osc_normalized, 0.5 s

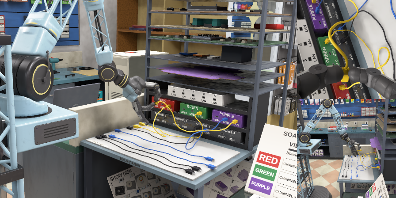R 735 74 192, 74 -37 -57, -46 34 -82, 6, tips 0 -17 158, 30 95 176, 0 13 160, -30 95 176. Base. Camera -443 -998 579, 71 67 -23, 69 -72 3

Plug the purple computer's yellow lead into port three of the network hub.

[0.194, -0.247, -0.088, -0.369, -0.280, -0.222, 1.00, 0.000, 0.000, 0.000, 0.000, 0.000, 0.000, 0.000, 0.000, 0.000, 0.000, 0.000, 0.000, 0.000, 0.000, 0.000]
